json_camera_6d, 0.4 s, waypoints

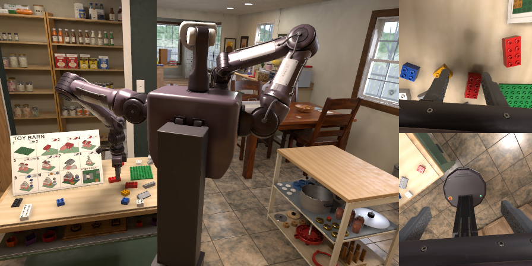R 80 -46 1172, -5 94 33, 97 13 -20, 110. L -421 215 1374, -8 93 36, -22 -37 90, 50. Base. Camera 789, 5 -94 -33
{"right": {"position": [0.080, -0.046, 1.172], "rotation": [0.232, -0.310, 0.922, 0.971, 0.127, -0.201], "gripper": 0.110}, "left": {"position": [-0.421, 0.215, 1.374], "rotation": [-0.972, 0.014, -0.235, -0.223, -0.372, 0.901], "gripper": 0.050}, "base": [0.000, 0.000, 0.000]}

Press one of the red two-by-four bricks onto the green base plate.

{"right": {"position": [0.080, -0.046, 1.173], "rotation": [0.232, -0.311, 0.922, 0.971, 0.127, -0.201], "gripper": 0.110}, "left": {"position": [-0.369, 0.217, 1.415], "rotation": [-0.985, 0.003, -0.170, -0.161, -0.340, 0.927], "gripper": 0.050}, "base": [0.000, 0.000, 0.000]}
